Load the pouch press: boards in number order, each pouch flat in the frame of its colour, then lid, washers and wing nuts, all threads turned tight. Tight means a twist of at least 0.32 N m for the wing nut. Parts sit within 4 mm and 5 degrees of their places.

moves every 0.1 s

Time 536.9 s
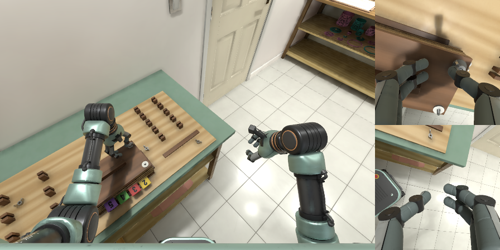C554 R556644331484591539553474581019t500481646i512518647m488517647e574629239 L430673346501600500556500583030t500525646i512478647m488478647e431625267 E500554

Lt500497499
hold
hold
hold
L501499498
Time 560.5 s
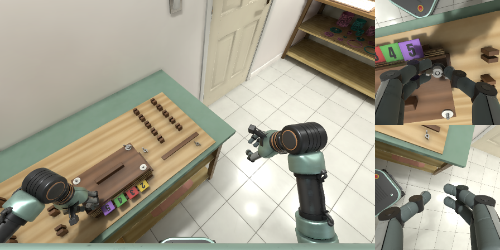C554 R557644331484591539553474581019t500481646i512518647m488517647e575629240 L411674290500600500408500460019t500519645i512483647m488483646e384602216 E500554

L499499499500522500500
L499499499500522500500
L500499499500522500500
L500499499500522500500
L500499499500523500500
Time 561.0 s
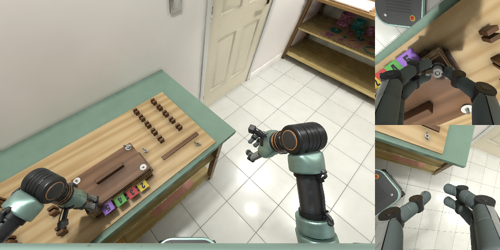C554 R557644331484591539553474581019t500481646i512518647m488517647e575629240 L411674289500600500400500498019t500519646i512483647m488482646e383602216 E500554

L499499499500523500500
L499499500500522500500
L500499500500522500500m500500501
L500499500500522500500
L500499500500523500500t500499499
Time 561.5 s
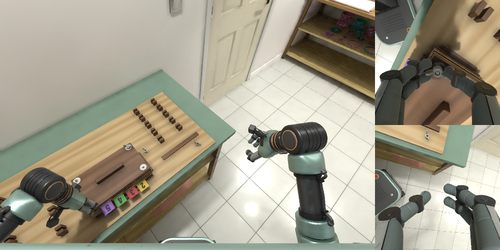C554 R557644331484591539553474581019t500481646i512518647m488517647e575629240 L410674290500600499407501537019t500519646i512483647m488483647e383601217 E500554

L499499500500523500500
L500499500500522500500
L500499500500522500500m500500499
L500499500501523500500
L500499500501523500500t500498500
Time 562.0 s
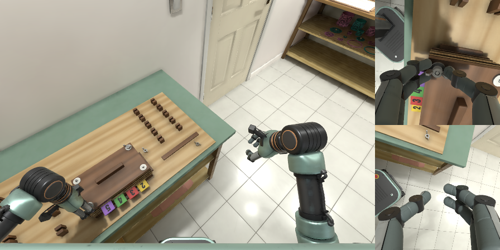C554 R557644331484591539553474581019t500481646i512518647m488517647e575629240 L410674290500600499429501571019t500519645i512483647m488482647e382601217 E500554

L500499500500522500500
L500499500500522500500
L501499500500522500500t500499500m500501500
L501499500500523500500
L501499499500496500500
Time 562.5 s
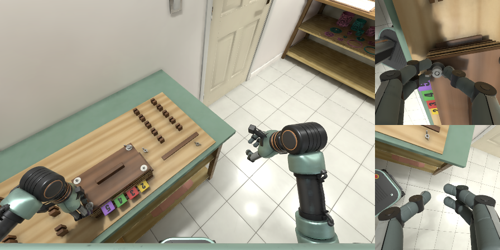C554 R557644331484591539553474581019t500481646i512518647m488517647e575629240 L409674290501600499457501590019t500518645i512483647m488482647e382601217 E500554

hold
hold
Lm500502500
hold
L501499499500504500500
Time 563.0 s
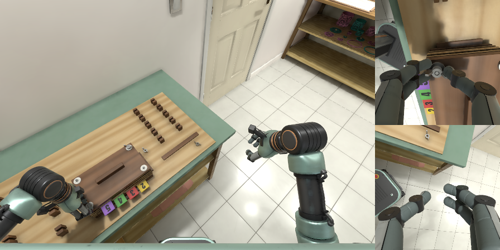C554 R557644331484591539553474581019t500481646i512518647m488517647e575629240 L409674290501600499448501586019t500518645i512483647m488482647e382601217 E500554

L501499499500506500500t500499500
L500499499500508500500t500499500m500503499
Lt500499500
Lt500500499
hold
